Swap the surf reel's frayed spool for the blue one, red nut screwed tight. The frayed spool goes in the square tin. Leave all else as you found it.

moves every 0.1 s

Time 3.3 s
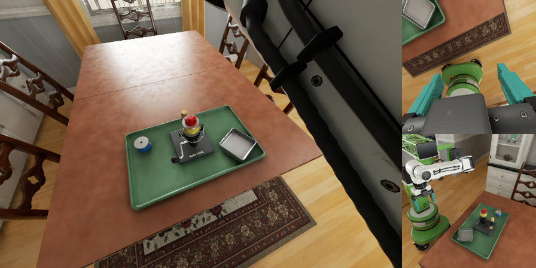C555 R590533290500600500599500513094e509488284

hold
R500498500
R500492500e500492500
R500484500e500484500
R500478499e500478500
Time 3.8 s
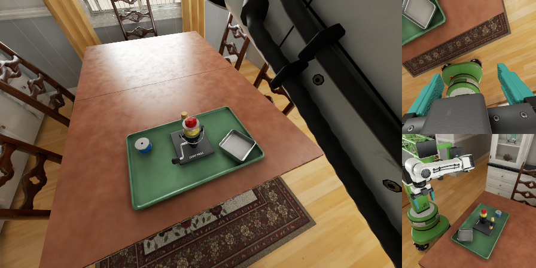C555 R590533290500600500599500513094e509488284

R500474499e500476500
R500472500e501475499
R500475500e501477500
R500477500e500478500
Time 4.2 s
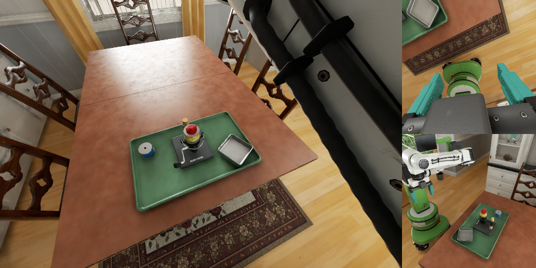C555 R590531290500600500599500513094e509488284

R500479500e500478500
R500479500e500479500
R500479500e500479500
R500478499e500479500
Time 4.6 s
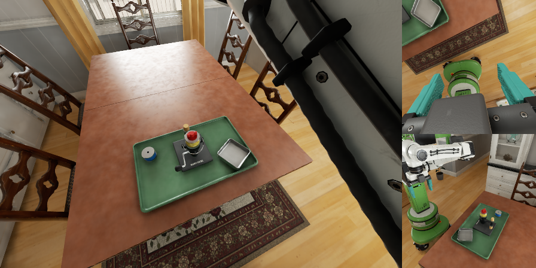C555 R590531290500600500599500513094e509488284

R500480499e500479500
R500484500e500481501
R500491500e500488501
hold
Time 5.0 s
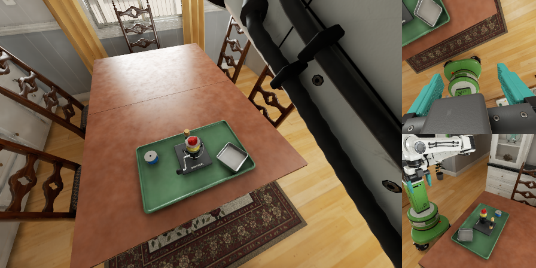C555 R590533290500600500599500513094e509488284

hold
hold
hold
hold
B500500501
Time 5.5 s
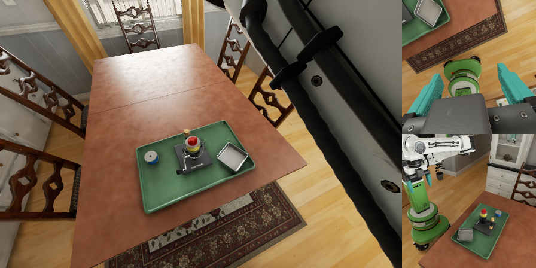C555 R590533290500600500599500513094e509488284

B499501508
B498503520
B498505532
B497506544
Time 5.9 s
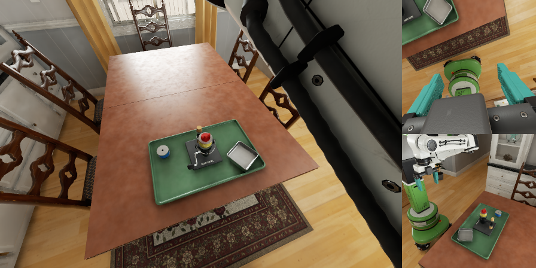C555 R590533290500600500599500513094e512488285

B496507554
B495509562
B494510569
B494510573
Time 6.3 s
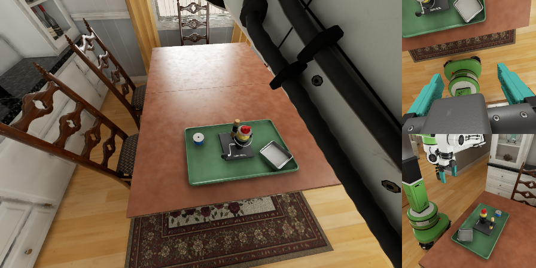C555 R590533290500600500599500513094e509488284

B494510574
B494510573
B494510569
B494509563
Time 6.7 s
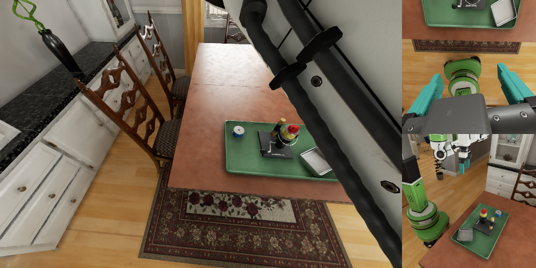C555 R590533290500600500599500513094e509488284

B495507554
B497506543
B498504532
B498503519
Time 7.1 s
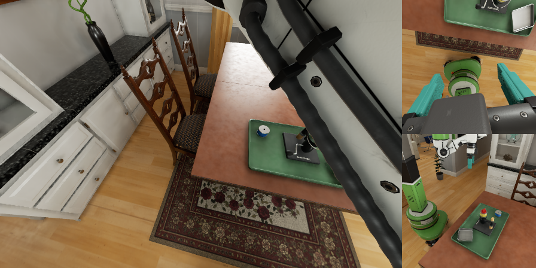C555 R590533290500600500599500513094e510488285

hold
hold
hold
hold
hold
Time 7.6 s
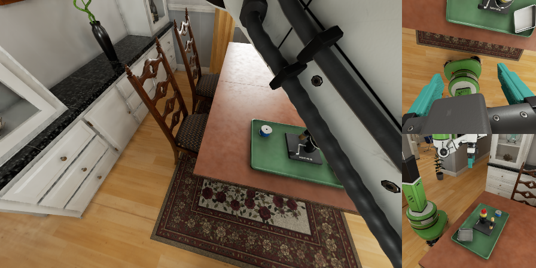C555 R590533290500600500599500513094e509488284

R504505504500505500460 B500500500
R508511508500511500460
R512516512500515500460
R514519514500518500500
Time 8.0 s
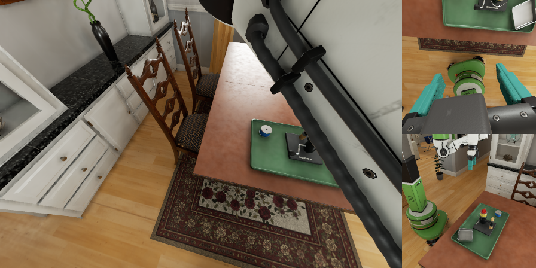C555 R593537293500600500600500500085e512492288

R515520515500519500467
R515520515500519500500
R515520515501519500500
R515520515501520499500e513513509
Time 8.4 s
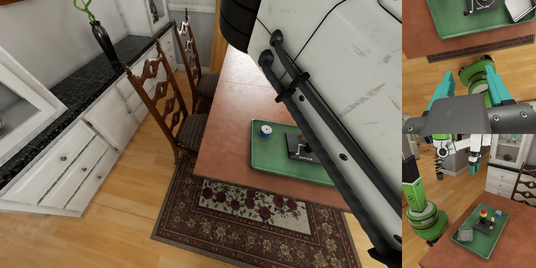C555 R599546299500600500596500472052e518500293

R515521515500520500500
R515520515500519500500
R515520515500519500500
R514520515501519499500
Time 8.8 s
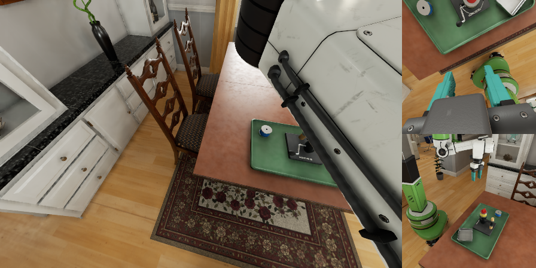C555 R606554306500600499584500446052e525506297

R514520515501519500500
R514520515500519500500
R515520515500520500500
R515521515500520500500e515511505
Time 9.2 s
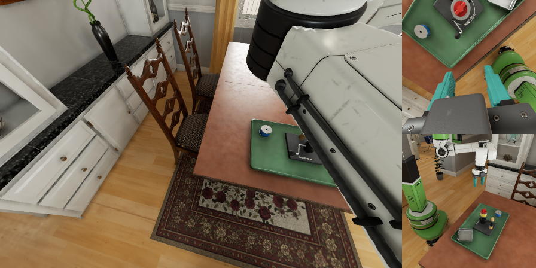C555 R612563312500600499565500424052e531513300

R515520515501519500500e514508504
R515520515501519499500
R515520515500519499500
R515520515500519500500
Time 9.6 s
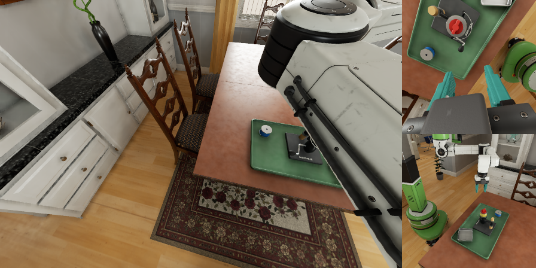C555 R618572318500600499541499409052e537518302

R515520515501519500500
R515520515501519500500
R514520515500519500500
R514519514500519500500
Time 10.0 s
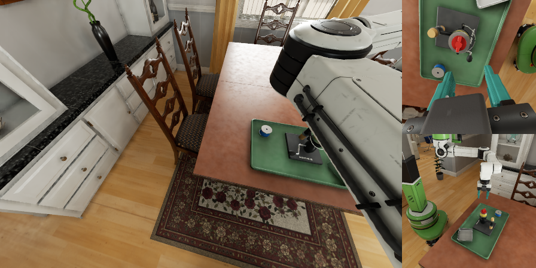C555 R624581325500600499515499401052e545523303

R511515512501515500500e514504501
R508511508501511500500
R504505504
R502502501500502499500
